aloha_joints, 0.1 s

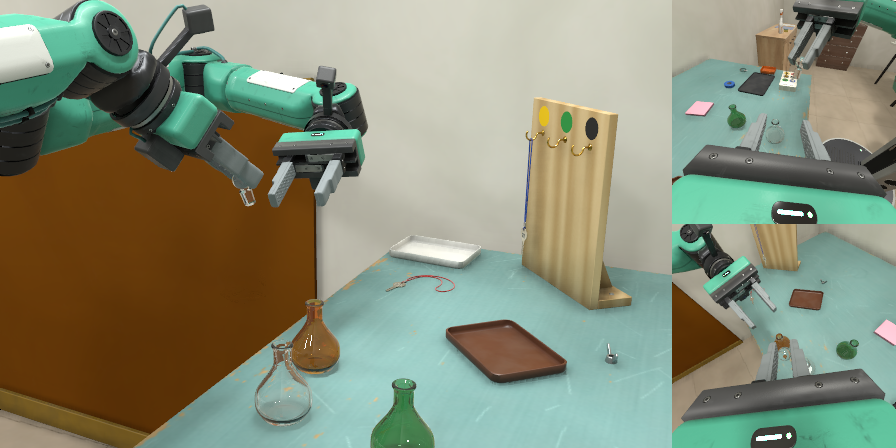R joints 100 3 -83 99 -101 50 -150, 484 275 282, 20 74 -64, 96 -26 0, 18. L joints 61 98 -64 112 160 -57 93, 469 393 231, 31 -88 -36, -95 -29 -10, 50. Torso joints 544. Camera 997 -292 447, -55 79 -28, 82 57 0
[1.071, 1.713, -1.118, 1.956, 2.795, -0.997, 1.629, 0.46, 1.749, 0.049, -1.454, 1.721, -1.769, 0.866, -2.623, 0.17, 0.544]

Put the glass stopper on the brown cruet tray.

[1.096, 1.638, -1.059, 1.984, 2.776, -1.006, 1.679, 0.46, 1.749, 0.049, -1.454, 1.721, -1.769, 0.866, -2.623, 0.00, 0.544]
